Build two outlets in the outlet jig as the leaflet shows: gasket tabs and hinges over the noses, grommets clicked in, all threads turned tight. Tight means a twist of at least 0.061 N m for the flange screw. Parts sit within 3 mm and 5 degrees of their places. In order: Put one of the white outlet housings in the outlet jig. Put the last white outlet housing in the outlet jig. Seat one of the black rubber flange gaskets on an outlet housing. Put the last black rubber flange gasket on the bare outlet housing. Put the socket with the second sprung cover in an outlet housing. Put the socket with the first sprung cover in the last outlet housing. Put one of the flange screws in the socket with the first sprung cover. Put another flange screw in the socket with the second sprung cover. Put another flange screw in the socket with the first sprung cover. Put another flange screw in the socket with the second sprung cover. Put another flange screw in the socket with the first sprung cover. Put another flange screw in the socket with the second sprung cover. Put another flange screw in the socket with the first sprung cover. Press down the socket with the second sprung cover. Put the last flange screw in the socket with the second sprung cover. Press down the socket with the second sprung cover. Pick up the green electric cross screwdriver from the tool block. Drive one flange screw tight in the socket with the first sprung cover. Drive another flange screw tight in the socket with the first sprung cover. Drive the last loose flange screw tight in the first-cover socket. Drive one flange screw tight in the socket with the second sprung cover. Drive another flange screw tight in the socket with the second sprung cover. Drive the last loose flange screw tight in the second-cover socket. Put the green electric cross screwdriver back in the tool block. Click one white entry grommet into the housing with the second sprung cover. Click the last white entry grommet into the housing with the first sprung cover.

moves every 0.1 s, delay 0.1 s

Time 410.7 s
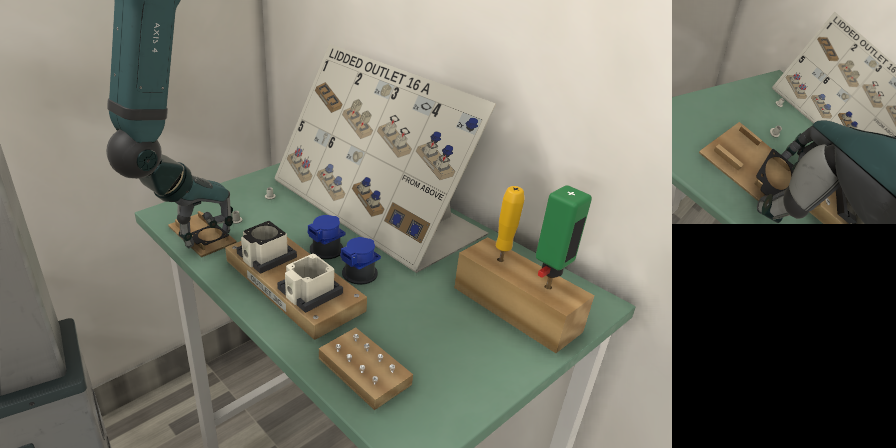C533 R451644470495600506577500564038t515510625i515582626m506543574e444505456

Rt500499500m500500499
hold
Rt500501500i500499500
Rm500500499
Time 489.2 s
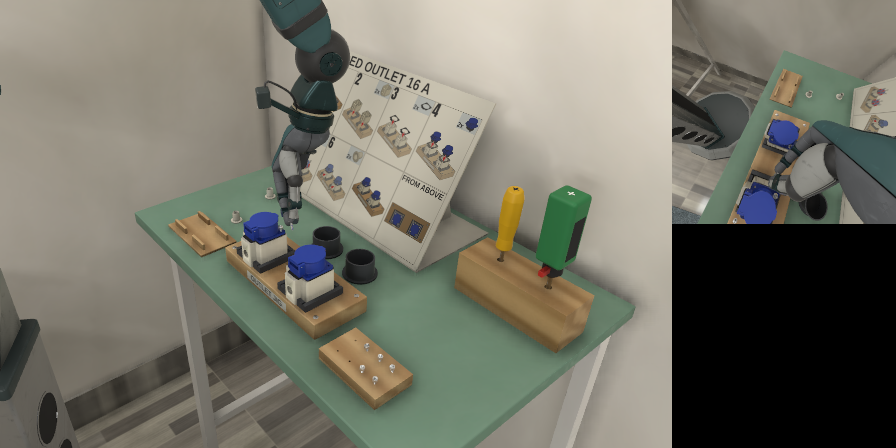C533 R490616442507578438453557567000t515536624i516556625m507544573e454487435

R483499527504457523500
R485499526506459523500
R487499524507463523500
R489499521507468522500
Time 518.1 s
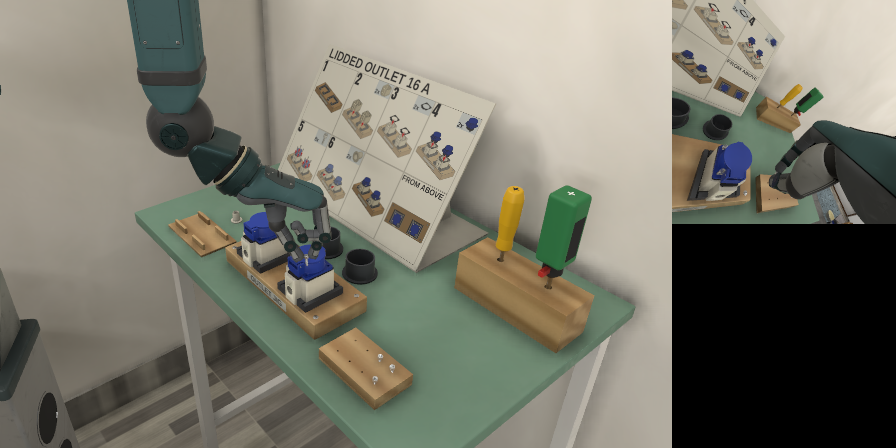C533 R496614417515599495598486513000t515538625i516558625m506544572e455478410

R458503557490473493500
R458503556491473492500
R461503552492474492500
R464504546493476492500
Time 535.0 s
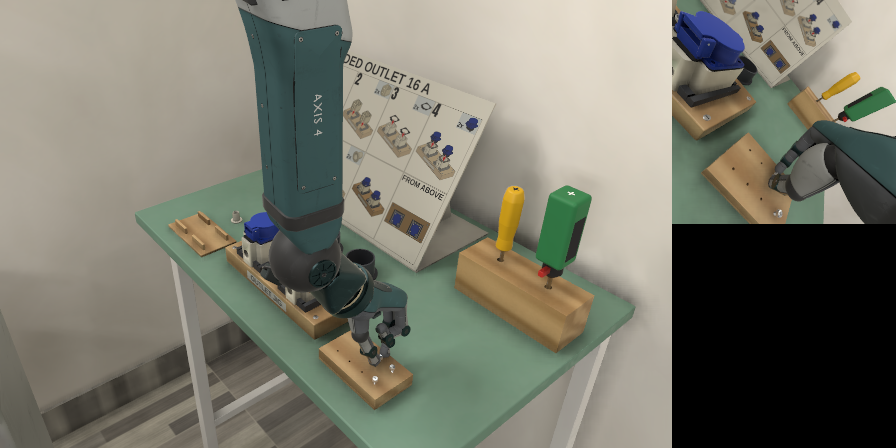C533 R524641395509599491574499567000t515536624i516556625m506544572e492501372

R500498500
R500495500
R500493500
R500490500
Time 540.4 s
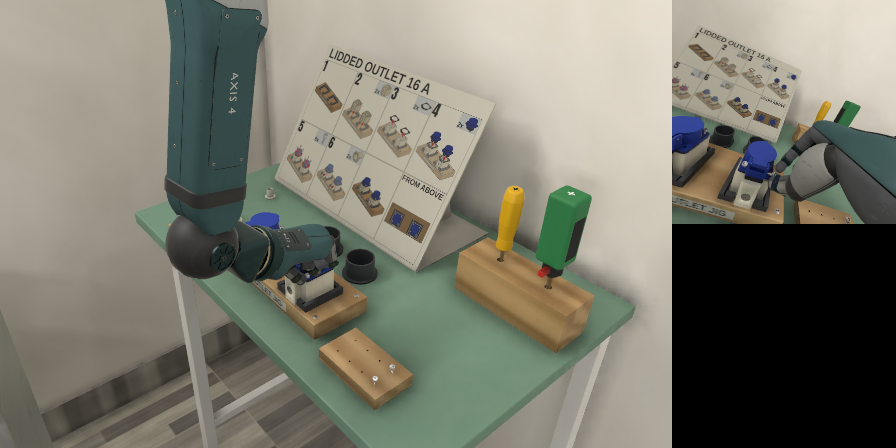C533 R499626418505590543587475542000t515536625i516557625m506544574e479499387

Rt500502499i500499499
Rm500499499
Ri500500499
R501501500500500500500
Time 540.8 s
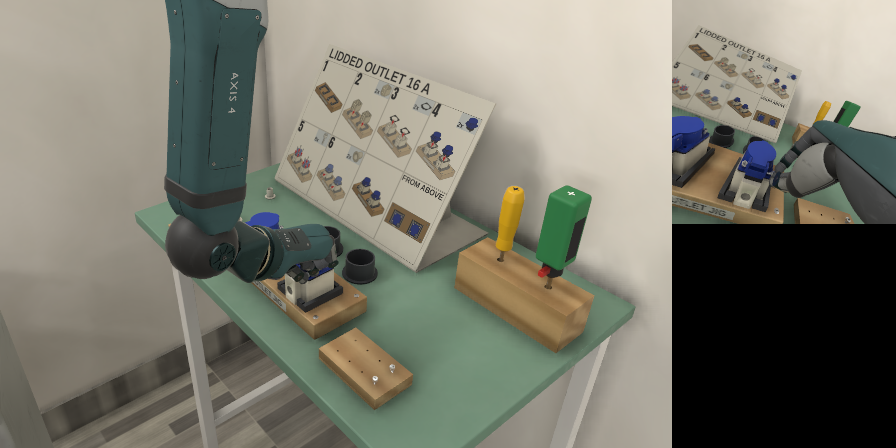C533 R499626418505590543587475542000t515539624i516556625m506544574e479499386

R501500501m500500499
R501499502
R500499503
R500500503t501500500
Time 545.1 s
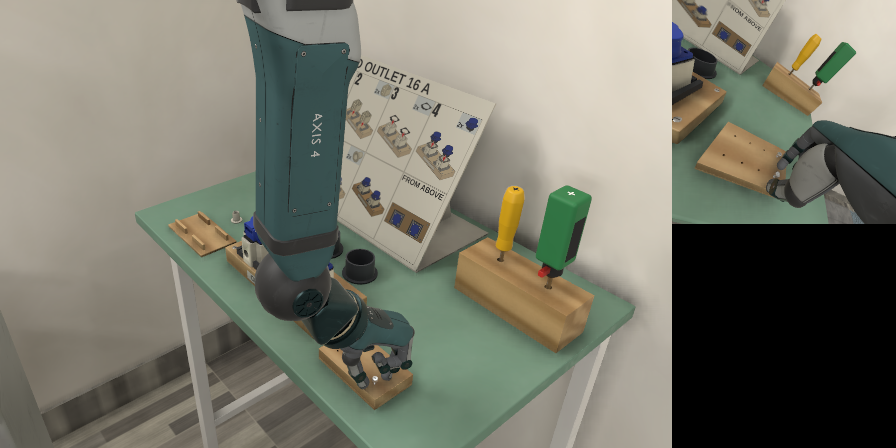C533 R522641384498600506592500540008t516530624i515563625m506544574e496501365

Rt499504500i500496500
hold
Rt500504500i500496500
Rt500503500i500496500
Rt500503500i500496500
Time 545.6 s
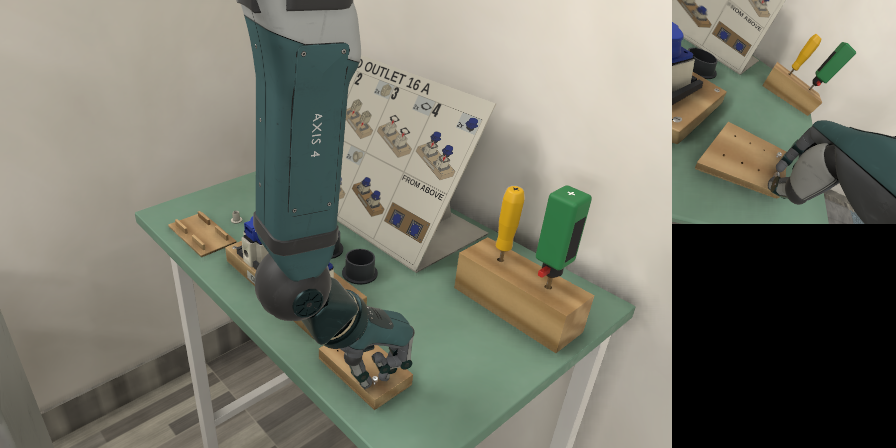C533 R522641384498600506592500540002t515534624i516559625m506544574e496501365

Rt500499500i500499500
Rt500501500i500499500m500500499
hold
hold
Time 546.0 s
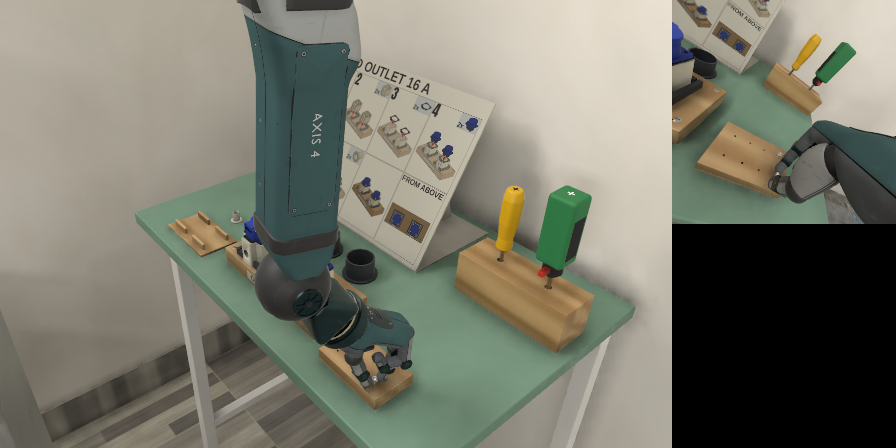C533 R522641384498600506592500540000t515535624i516557625m506544574e496501365

Rm500500499
Ri500499500
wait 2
Rt500501500
R500499500i500498499
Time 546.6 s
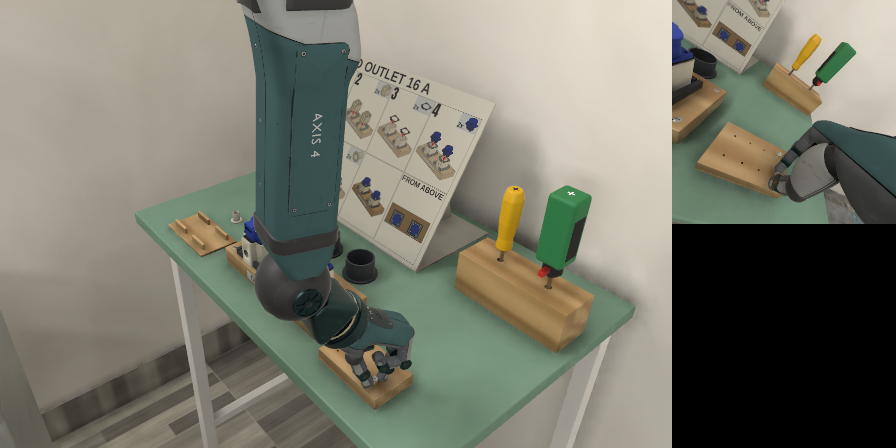C533 R522641384498600506592500540000t515536624i516557626m506544573e496501365

R500498500
R500498500t500502500
R500496500i500499500
R500493500
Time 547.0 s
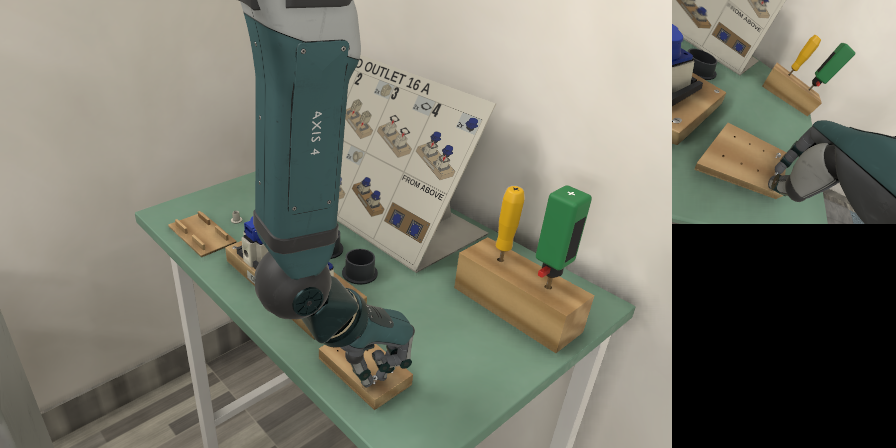C533 R522641384498600506592500540000t515536624i516556625m506544573e496500365

R500489500
R500484500
R500474500
R500463500
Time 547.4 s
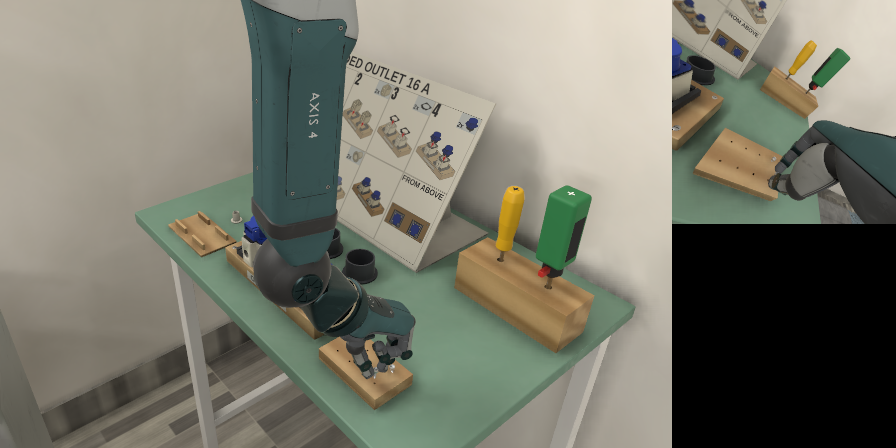C533 R522636384498600506592500540000t515536625i516557626m506544573e495495365

R494458508502500500500
R483459522506501501500
R473470536509501502500
R467486546511500504500
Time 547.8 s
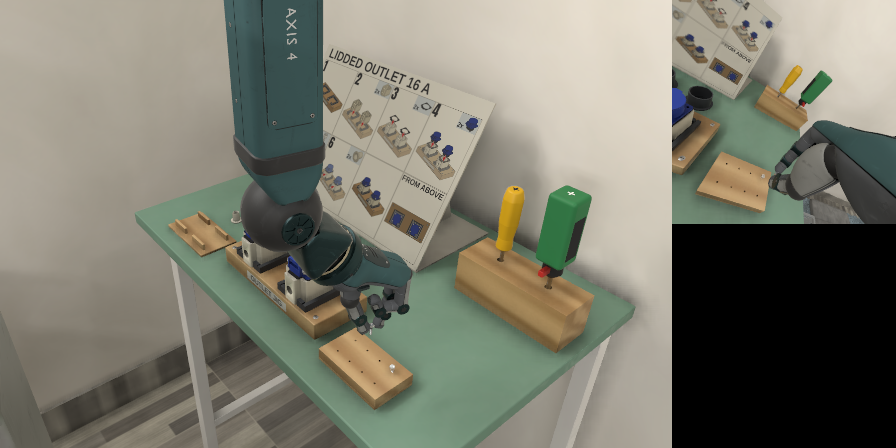C533 R518619389498599510592498539000t515536625i516557626m506544573e487479364

R464498550512500505500
R462502552513500505500
R462501552513500506500
R463501551512500507500
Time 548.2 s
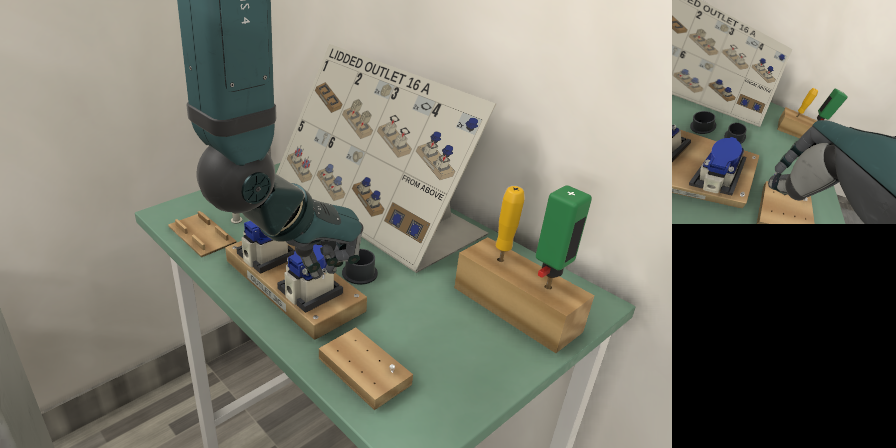C533 R503615409491596527592497539000t515536625i516557626m506544573e477478377

R465503548511500507500
R468503544510500507500
R474506536508500506500
R481512528506500505500
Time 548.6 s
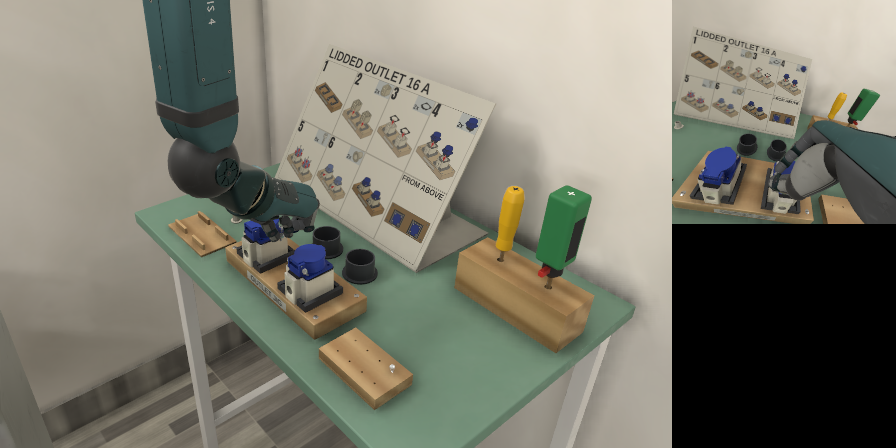C533 R487616430481589542592501538000t515536625i516557626m506544573e467482388

R487516520504500503500
R492517514503500502500
R496512508
R498505503
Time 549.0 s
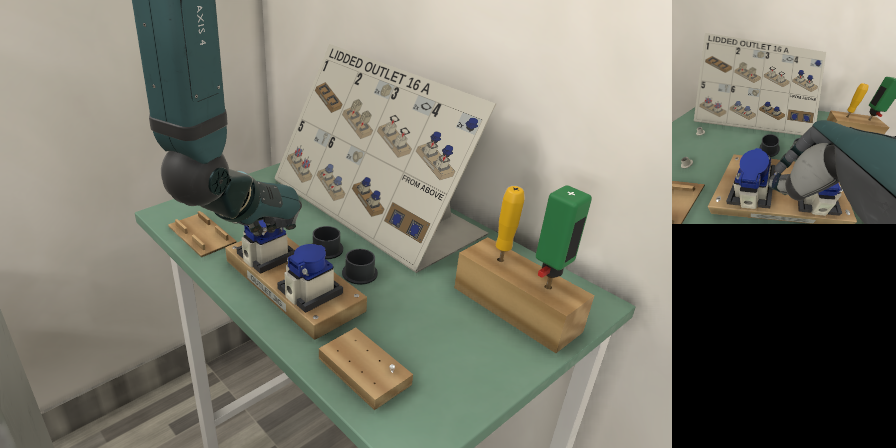C533 R481622439477585547592504538000t515536625i516557626m506544573e464490395

hold
R500500500500500500500
hold
R500501501
R499502502
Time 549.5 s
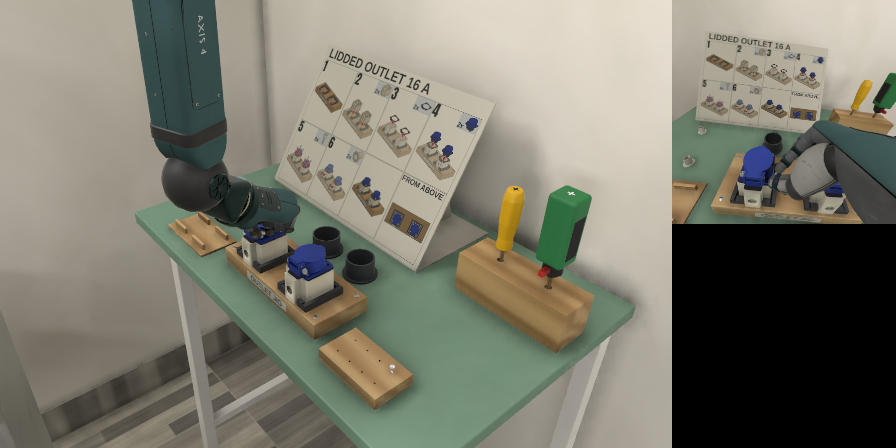C533 R480623440476585548592504538000t515536625i516557626m506544573e464492395

R499503502
R500503502500500500500
R500502502
R499502501
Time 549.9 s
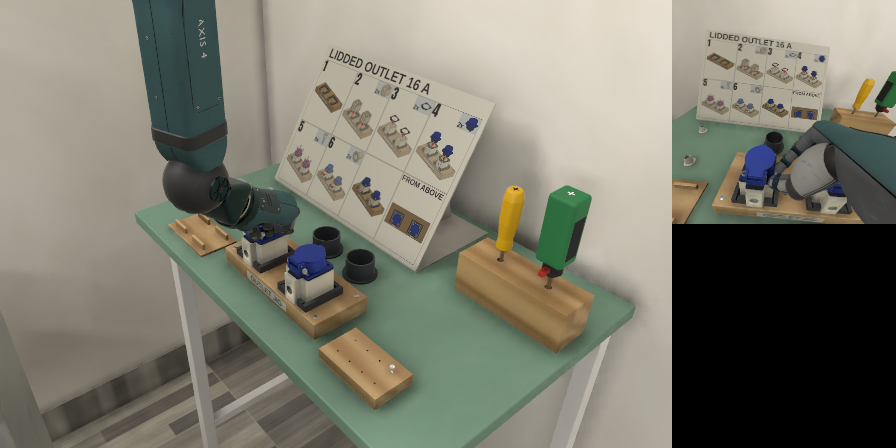C533 R480625441476585548592504539000t515536625i516557626m506544573e464493396

R499502501
R500502501500500500500
R500502501
hold
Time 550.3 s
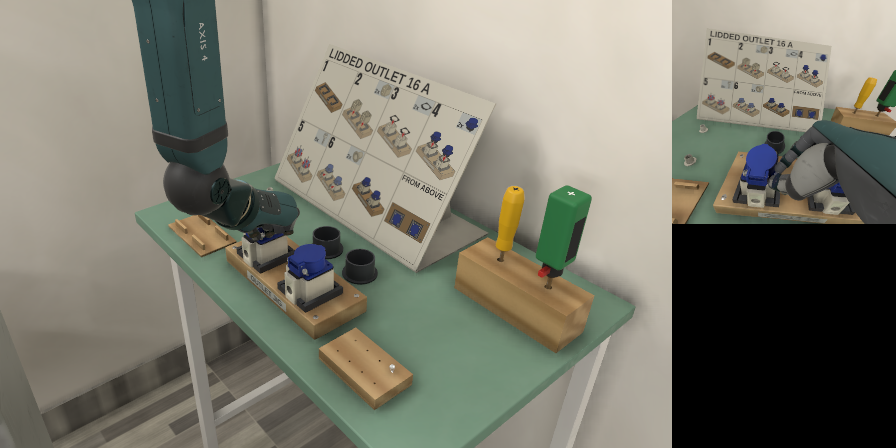C533 R480625442476585548592504539000t515536625i516557626m506544573e463494396

hold
hold
R500499500t500501500i500499500
Rt500499500i500499500
Rt500498500i500502500
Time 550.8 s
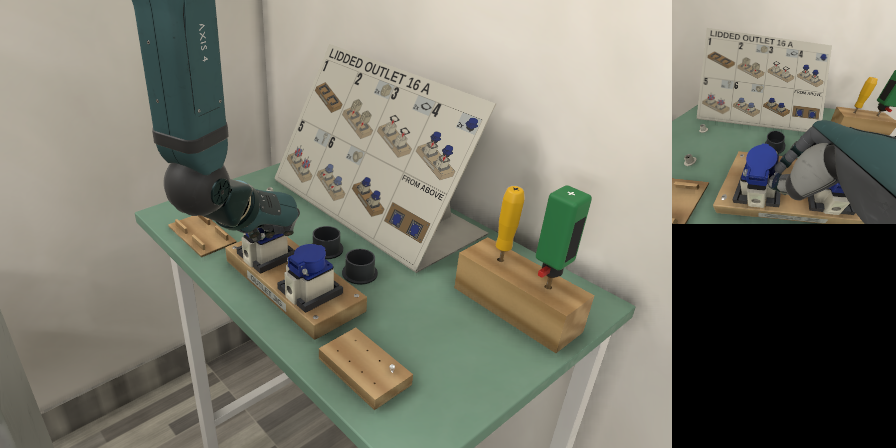C533 R480625442476584548592504539000t515536625i516557626m506544573e463494396

Rt500496500i500504500
hold
hold
Rm500500501
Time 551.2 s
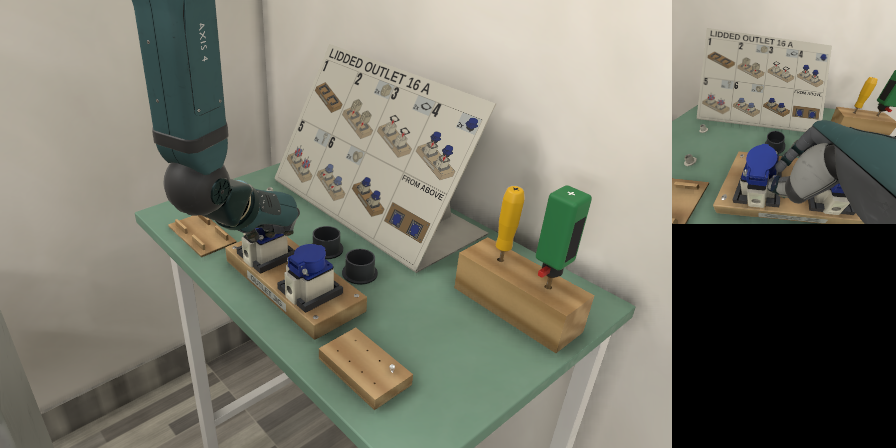C533 R480625442476584548592505539004t515533625i516560626m506544573e463494396

hold
R500501499t500501500
R500502497m500500501
R501502497
R501501498
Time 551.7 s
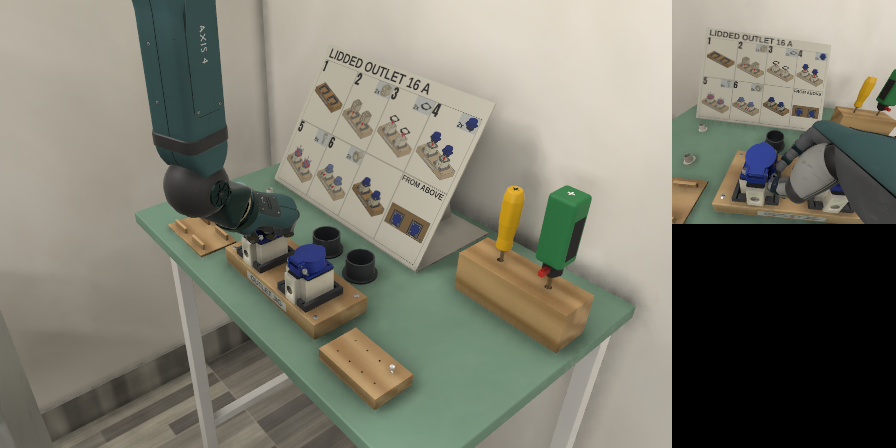C533 R480626441476585548592504539004t515533625i516561626m506544574e464494396

hold
R500500499500500500500
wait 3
Rt500506500i500493500
hold
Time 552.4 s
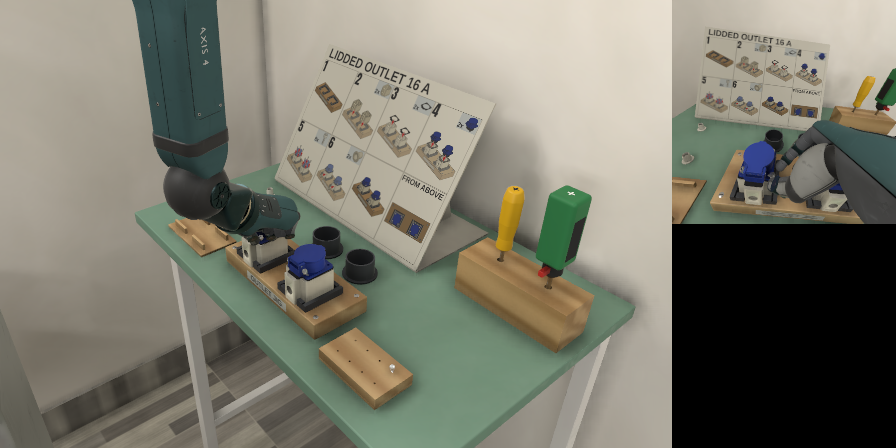C533 R480626441476585548592504539004t515533625i516561626m506544574e464494396

Rt500506499i501492499
Rt500506500i501494499
Rt500502499
Rm500500499
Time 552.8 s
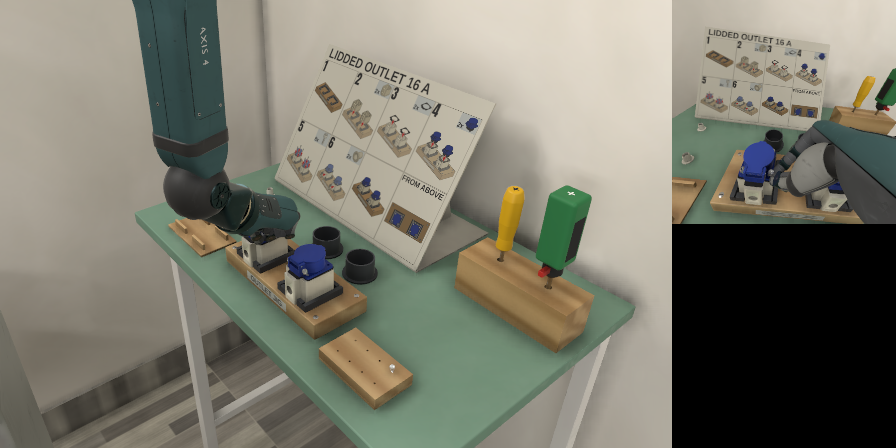C533 R480626441476585548592504539000t515540625i517553626m506544574e464494396

Rt500502499i500497499
R499499501
R499499502m500500499
R499500503
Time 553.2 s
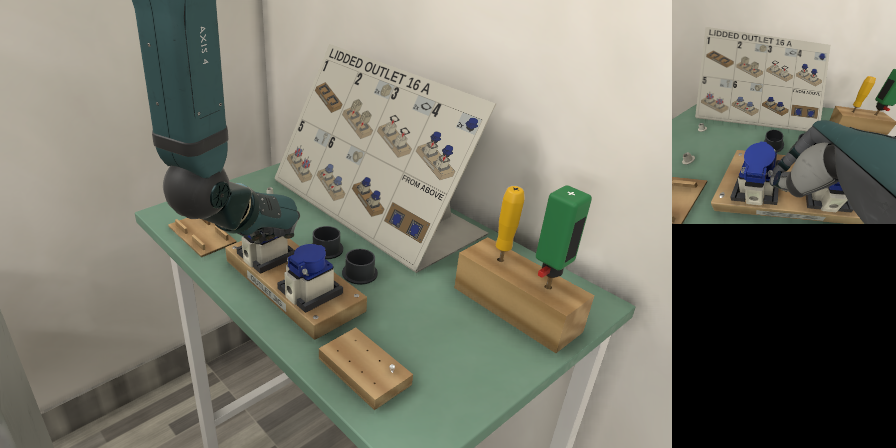C533 R480626441476585548592504539000t515540624i517552626m506544573e464494396

hold
R500500501500500500500
hold
hold
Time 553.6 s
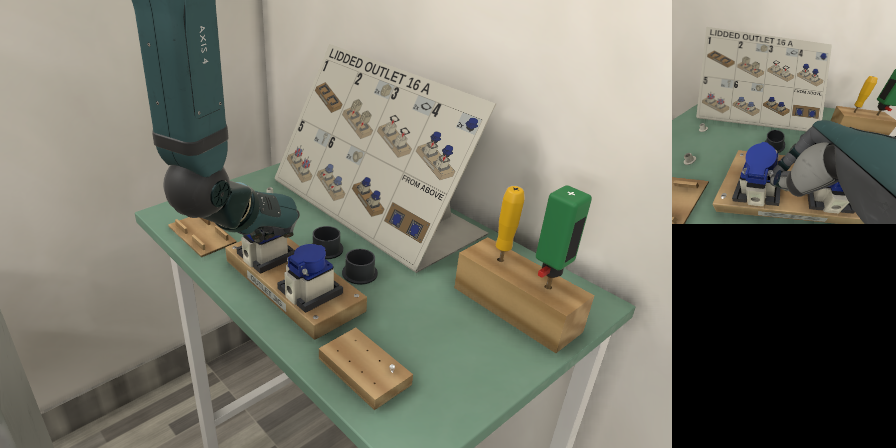C533 R480626442476585548592505539000t515541624i517551626m506544573e464494396

R502488493500501499500t500501500i500499500
R507477486498500498500t501496500i500504500m500500501
R518478482490493492500t501492500i499509500
R528484481483485487500t501491500i499513501m500500502
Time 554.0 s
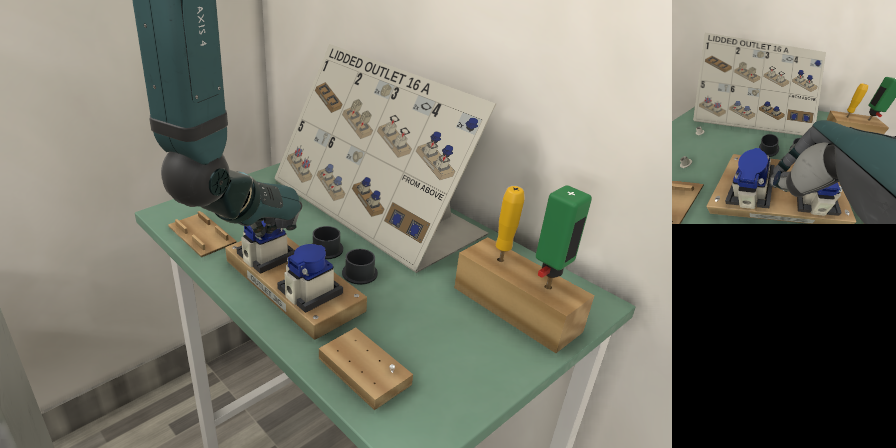C533 R483620438478587545592503540000t515539625i517553626m506544573e464489394

R531492482481483487500t500493500i499510500m500500501
R529498483482484489500i500505499
R521503487486487492500i500500499
R514506491491491494500
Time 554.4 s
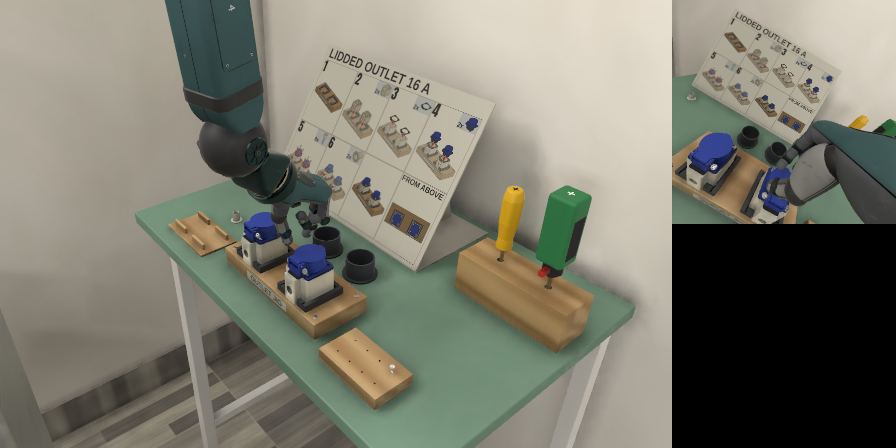C533 R496618429489598516580499561008t515531624i516563626m506544574e469481386

R508505495496495497500
hold
hold
R500500500500500500500
Rt500495500i499506500
